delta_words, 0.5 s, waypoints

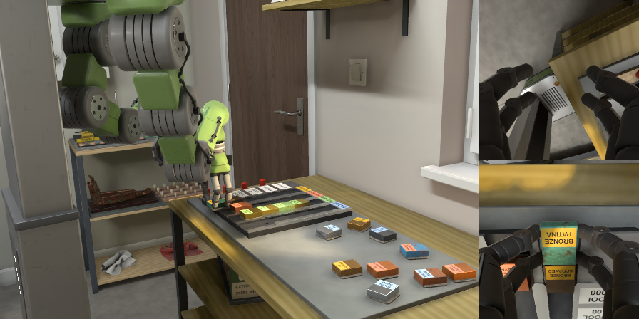R -87 451 1403, -1 100 0, -43 0 90, 34, tips 19 -25 146, 18 25 146, -18 25 146, -18 -25 146. L -237 366 1599, 0 100 0, 100 0 -5, 58, tips 18 38 147, 18 -37 147, -18 -37 147, -18 36 147. Base. Camera 498, -1 23 97, 100 4 0

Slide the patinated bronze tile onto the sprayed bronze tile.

R right 38 away 18 ccw 1 close 15t500517494i500475491m500475491r500526490 L right 0 tipaway 0 open 1t500500500i500500500m500500500r500500500 B500500500
